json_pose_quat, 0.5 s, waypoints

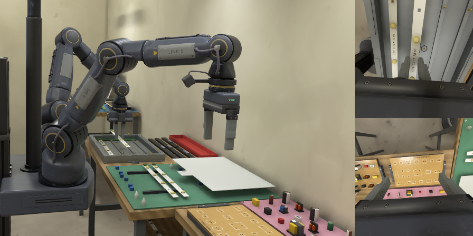R 387 -618 258, 0 0 -100, 0 100 0, 110. L 358 338 67, 0 0 -100, 100 -1 0, 17. Base. Camera -70 -1522 465, 35 92 -15, 94 -35 6
{"right": {"position": [0.387, -0.618, 0.258], "rotation": [0.001, 0.000, -1.000, 0.000], "gripper": 0.110}, "left": {"position": [0.358, 0.338, 0.067], "rotation": [0.000, 0.710, 0.704, 0.000], "gripper": 0.017}, "base": [0.000, 0.000, 0.000]}

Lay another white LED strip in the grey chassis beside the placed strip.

{"right": {"rotation": [0.000, 0.000, -1.000, 0.000]}, "left": {"position": [0.357, 0.356, 0.027], "rotation": [0.000, 0.710, 0.704, 0.001], "gripper": 0.000}}
